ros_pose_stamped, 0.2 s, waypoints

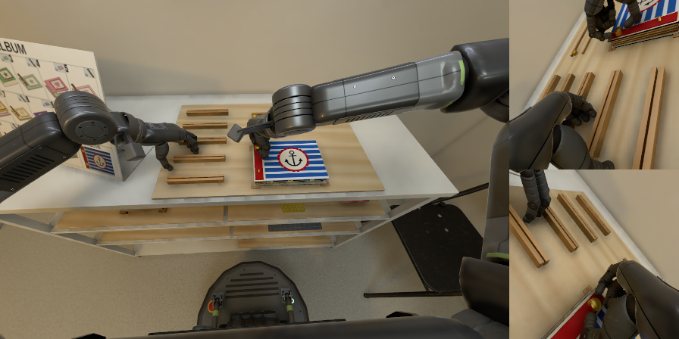R 476 -34 893, 0 -1 -100, 93 37 0, 16, tips 17 25 106, 17 69 107, 7 44 73, -10 40 66, -21 39 59. L 460 187 883, 0 0 -100, -70 71 -1, 69, tips 16 -5 124, 21 -89 125, 5 -89 125, -13 -89 122, -27 -92 108. Base. Head -3 47. Camera 140 -3 1271, 57 -4 -82, -5 -100 1
right_pose: {position: {x: 0.4764, y: -0.0336, z: 0.8931}, orientation: {x: 0.562, y: 0.827, z: -0.002, w: 0.003}}
right_gripper: {position: 0.0161}
right_thumb: {thumb_x: 0.0170, thumb_y: 0.0252, thumb_z: 0.1064}
right_index: {index_x: 0.0174, index_y: 0.0688, index_z: 0.1074}
right_middle: {middle_x: 0.0065, middle_y: 0.0437, middle_z: 0.0733}
right_ring: {ring_x: -0.0096, ring_y: 0.0402, ring_z: 0.0657}
right_little: {little_x: -0.0211, little_y: 0.0392, little_z: 0.0591}
left_pose: {position: {x: 0.4604, y: 0.1871, z: 0.8828}, orientation: {x: -0.379, y: 0.925, z: -0.002, w: 0.001}}
left_gripper: {position: 0.0687}
left_thumb: {thumb_x: 0.0156, thumb_y: -0.0051, thumb_z: 0.1241}
left_index: {index_x: 0.0205, index_y: -0.0886, index_z: 0.1254}
left_middle: {middle_x: 0.0048, middle_y: -0.0890, middle_z: 0.1247}
left_ring: {ring_x: -0.0126, ring_y: -0.0895, ring_z: 0.1219}
left_little: {little_x: -0.0274, little_y: -0.0916, little_z: 0.1084}
base: {forward: 0.0000, left: 0.0000, turn_left: 0.000}
head: {pan: -0.054, tilt: 0.821}

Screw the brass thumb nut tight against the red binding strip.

right_pose: {position: {x: 0.4776, y: -0.0335, z: 0.8928}, orientation: {x: 0.398, y: 0.917, z: 0.000, w: 0.001}}
right_gripper: {position: 0.0167}
right_thumb: {thumb_x: 0.0177, thumb_y: 0.0252, thumb_z: 0.1077}
right_index: {index_x: 0.0173, index_y: 0.0693, index_z: 0.1082}
right_middle: {middle_x: 0.0065, middle_y: 0.0437, middle_z: 0.0742}
right_ring: {ring_x: -0.0097, ring_y: 0.0403, ring_z: 0.0654}
right_little: {little_x: -0.0209, little_y: 0.0393, little_z: 0.0588}
left_pose: {position: {x: 0.4597, y: 0.1876, z: 0.8779}, orientation: {x: -0.379, y: 0.925, z: 0.000, w: 0.001}}
left_gripper: {position: 0.0680}
left_thumb: {thumb_x: 0.0158, thumb_y: -0.0057, thumb_z: 0.1242}
left_index: {index_x: 0.0206, index_y: -0.0878, index_z: 0.1254}
left_middle: {middle_x: 0.0047, middle_y: -0.0889, middle_z: 0.1250}
left_ring: {ring_x: -0.0126, ring_y: -0.0889, ring_z: 0.1218}
left_little: {little_x: -0.0275, little_y: -0.0919, little_z: 0.1085}
base: {forward: 0.0001, left: 0.0001, turn_left: 0.000}
